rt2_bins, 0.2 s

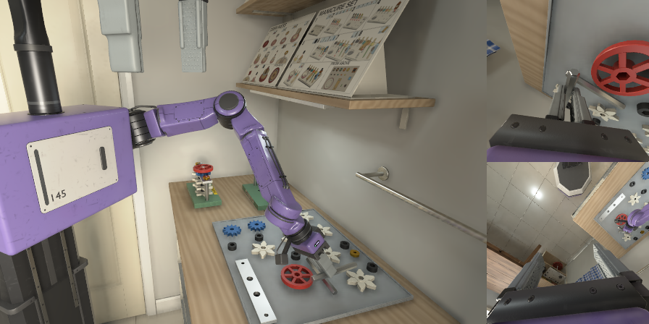R 509 -165 581, 0 0 -100, 0 100 0, 94. L 660 260 71, 57 19 -80, -70 62 -35, 15. Base. Camera 702 -416 572, -37 88 -30, 92 39 1

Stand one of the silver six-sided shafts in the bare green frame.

0 128 128 128 128 128 128 0 135 150 131 107 115 153 254 128 128 128
